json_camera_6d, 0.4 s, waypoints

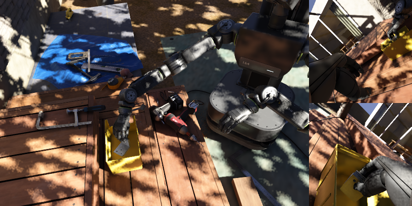R -136 166 1061, 6 86 50, -37 49 -79, 4, tips 13 32 103, 17 50 104, 3 48 105, -10 46 102, -23 47 92. L 285 97 926, -35 78 53, 81 -3 58, 35, tips 13 -16 104, 18 -63 106, 3 -63 105, -10 -63 102, -23 -65 92. Camera 1135, -6 -68 -73
{"right": {"position": [-0.136, 0.166, 1.061], "rotation": [0.928, 0.137, -0.346, -0.367, 0.489, -0.791], "gripper": 0.004, "thumb": [0.013, 0.032, 0.103], "index": [0.017, 0.050, 0.104], "middle": [0.003, 0.048, 0.105], "ring": [-0.010, 0.046, 0.102], "little": [-0.023, 0.047, 0.092]}, "left": {"position": [0.285, 0.097, 0.926], "rotation": [-0.471, -0.631, 0.617, 0.811, -0.035, 0.584], "gripper": 0.035, "thumb": [0.013, -0.016, 0.104], "index": [0.018, -0.063, 0.106], "middle": [0.003, -0.063, 0.105], "ring": [-0.010, -0.063, 0.102], "little": [-0.023, -0.065, 0.092]}}

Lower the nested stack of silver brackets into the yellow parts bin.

{"right": {"position": [-0.133, 0.195, 1.092], "rotation": [0.929, 0.137, -0.344, -0.366, 0.487, -0.793], "gripper": 0.000, "thumb": [0.014, 0.068, 0.081], "index": [0.016, 0.027, 0.091], "middle": [0.004, 0.037, 0.099], "ring": [-0.010, 0.040, 0.100], "little": [-0.023, 0.047, 0.092]}, "left": {"position": [0.288, 0.127, 0.958], "rotation": [-0.471, -0.630, 0.617, 0.811, -0.034, 0.585], "gripper": 0.034, "thumb": [0.012, -0.016, 0.105], "index": [0.018, -0.063, 0.106], "middle": [0.003, -0.063, 0.105], "ring": [-0.010, -0.063, 0.102], "little": [-0.023, -0.065, 0.092]}}
